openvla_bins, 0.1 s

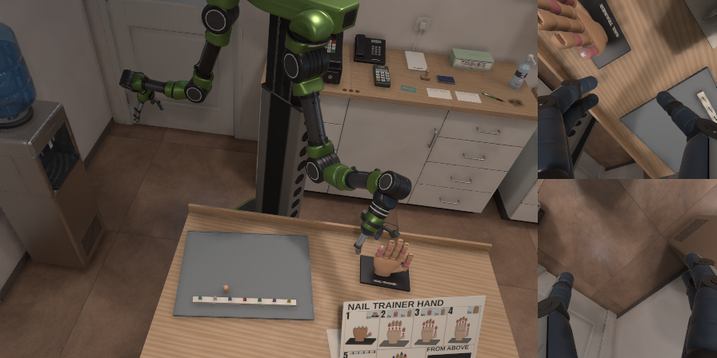R -610 -336 2135, -6 70 71, -72 46 -51, 126, tips 0 -75 146, 12 74 147, -12 74 147. L 318 206 1363, 0 67 74, -70 53 -48, 69, tips 0 44 145, 12 -43 147, -12 -42 147. Base. Camera 2182, 6 -70 -71

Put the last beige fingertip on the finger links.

128 128 128 128 128 128 255 128 128 128 128 128 128 128 128 128 103 136 131 127 141 143 140 128 128 128 128 128 128 128 128 128 128 128 128
